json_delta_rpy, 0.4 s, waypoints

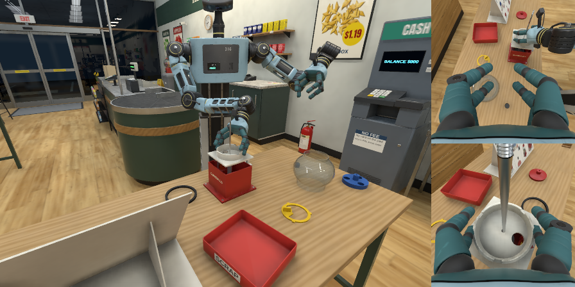R 562 -57 192, 63 -50 -60, -62 -78 0, 91, tips 19 -54 131, 19 54 131, -19 59 130, -19 -58 130. L 513 264 386, 37 -63 -68, -87 -50 0, 33, tips 19 25 131, 19 -25 131, -19 -25 131, -19 25 131. Base. Camera 1288 -241 519, -91 16 -38, 18 98 -1

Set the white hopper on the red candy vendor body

{"right": {"position": {"x": 0.2, "y": -0.2, "z": -3.0}, "rotation": {"roll": 0.1, "pitch": 0.5, "yaw": 0.1}, "thumb": {"thumb_x": 0.0, "thumb_y": -0.1, "thumb_z": 0.0}, "index": {"index_x": 0.0, "index_y": -0.1, "index_z": 0.4}, "middle": {"middle_x": 0.0, "middle_y": -48.4, "middle_z": -2.0}, "ring": {"ring_x": 0.0, "ring_y": 47.5, "ring_z": -2.3}}, "left": {"position": {"x": -0.1, "y": 0.1, "z": -3.5}, "rotation": {"roll": 0.0, "pitch": 0.4, "yaw": 0.0}, "thumb": {"thumb_x": 0.0, "thumb_y": -0.6, "thumb_z": -0.2}, "index": {"index_x": 0.0, "index_y": -0.3, "index_z": 0.1}, "middle": {"middle_x": 0.0, "middle_y": 0.1, "middle_z": 0.0}, "ring": {"ring_x": 0.0, "ring_y": -0.1, "ring_z": 0.0}}, "base": {"forward": -0.3, "left": 0.6, "turn_left": 0.0}}
